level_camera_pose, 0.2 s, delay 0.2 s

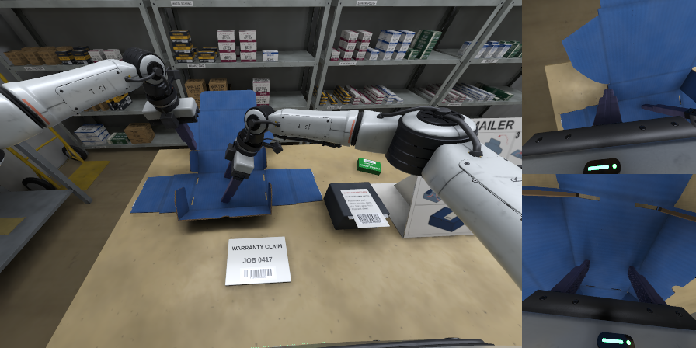R -112 436 371, -43 90 -3, 7 0 -100, 92. L -233 355 485, 5 97 24, 100 -6 3, 0. Base. Camera 455, 0 71 70, 100 0 0
R472609343457590497507500400092 L442589371505597524600494503000 B500500500

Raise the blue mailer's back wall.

R472612343458591497506500400093 L442591359506597521600493503000
